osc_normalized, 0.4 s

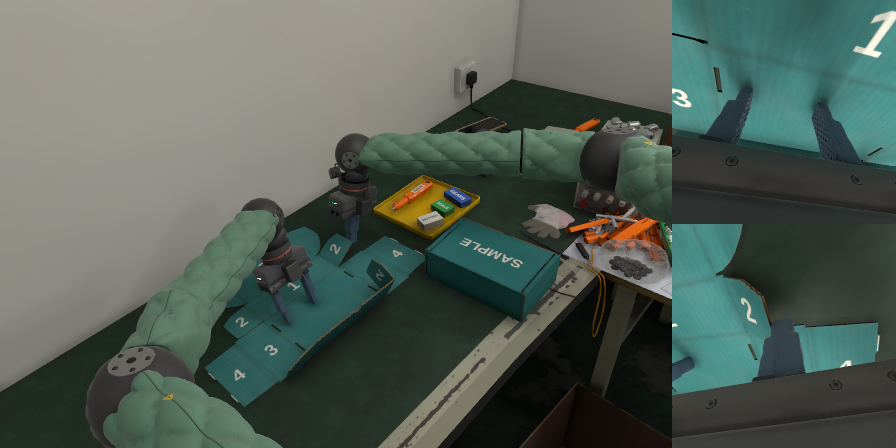R 937 -273 795, -1 18 -98, 6 -98 -18, 0. L 867 -61 767, -34 -2 -94, 7 -100 0, 61. Base. Camera 158 338 1557, 65 -48 -59, -65 -76 -10

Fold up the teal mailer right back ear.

[-0.014, 0.249, 0.068, 0.031, 0.002, 0.001, 1.00, 0.000, 0.000, 0.000, 0.000, 0.000, 0.000, -0.12, 0.000, 0.000, 0.000]
